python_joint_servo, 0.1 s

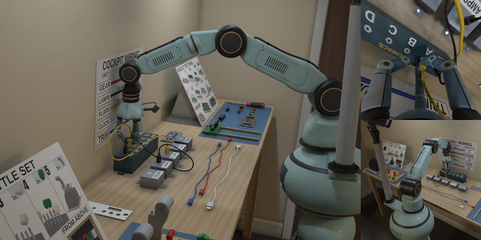R joints -12 56 58 -3 64 -78, 637 127 92, -3 -4 -100, -3 100 -4, 16, tips 0 -24 146, 11 2 143, -12 2 143. Torso joints 319. Base. Camera 95 1558 636, 24 -93 -29, -96 -27 7
arm.servo_j([-0.209, 0.974, 1.014, -0.056, 1.117, -1.367])
arm.gripper.move(0.016)
arm.move_thumb(0.000, -0.024, 0.146)
arm.move_index(0.011, 0.002, 0.143)
arm.move_middle(-0.012, 0.002, 0.143)
torso.move(0.319)
base.move(0.000, 0.000, 0.000)

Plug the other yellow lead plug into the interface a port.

arm.servo_j([-0.209, 0.985, 1.009, -0.057, 1.112, -1.366])
arm.gripper.move(0.001)
arm.move_thumb(0.000, -0.024, 0.147)
arm.move_index(-0.003, 0.001, 0.136)
arm.move_middle(0.003, 0.001, 0.136)
